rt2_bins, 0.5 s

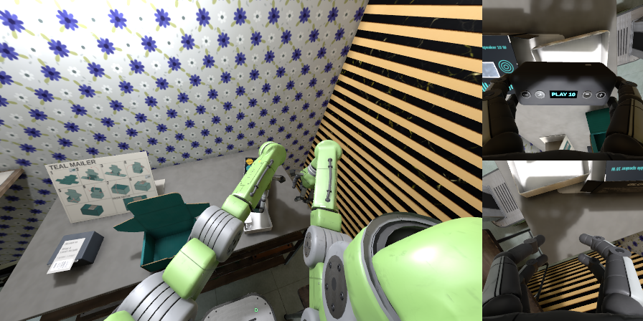R 439 -394 961, 5 13 -99, 94 -35 0, 52, tips 19 -34 147, 18 34 146, -18 34 146, -18 -34 146. L 496 -211 952, 6 13 -99, -93 37 -1, 126, tips 18 82 141, 18 -81 142, -18 -80 142, -18 83 141. Base. Camera 112 -26 1576, 69 -20 -70, -28 -96 0

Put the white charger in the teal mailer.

0 135 156 127 127 129 133 149 128 128 128 128 128 128 128 128 128 128 128 128 158 156 144 131 126 44 0 128 128 128 128 128 128 128 128 128 128 128 128 128 128 128
